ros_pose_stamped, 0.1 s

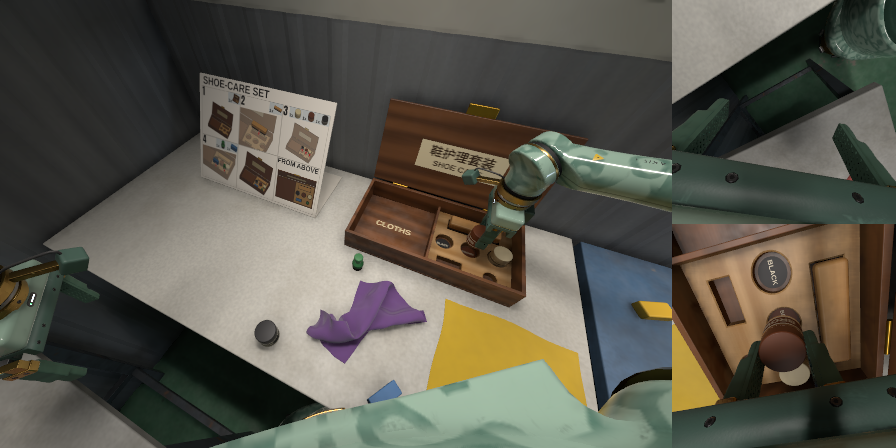R 397 -414 883, -1 0 -100, 80 -60 -1, 41. L 328 345 950, 0 0 -100, -98 -19 0, 110. Base. Head -12 52. Camera 146 -16 1349, 60 -13 -79, -21 -98 0
right_pose: {position: {x: 0.3967, y: -0.4140, z: 0.8835}, orientation: {x: -0.893, y: -0.450, z: 0.004, w: 0.004}}
right_gripper: {position: 0.0406}
left_pose: {position: {x: 0.3280, y: 0.3447, z: 0.9502}, orientation: {x: -0.771, y: 0.637, z: -0.001, w: 0.001}}
left_gripper: {position: 0.1100}
base: {forward: 0.0000, left: 0.0000, turn_left: 0.000}
head: {pan: -0.210, tilt: 0.909}

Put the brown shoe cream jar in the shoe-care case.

right_pose: {position: {x: 0.3959, y: -0.4152, z: 0.8652}, orientation: {x: -0.893, y: -0.450, z: 0.003, w: 0.003}}
right_gripper: {position: 0.0012}
left_pose: {position: {x: 0.3282, y: 0.3450, z: 0.9500}, orientation: {x: -0.771, y: 0.637, z: -0.001, w: 0.001}}
base: {forward: 0.0000, left: 0.0001, turn_left: 0.000}
head: {pan: -0.209, tilt: 0.909}
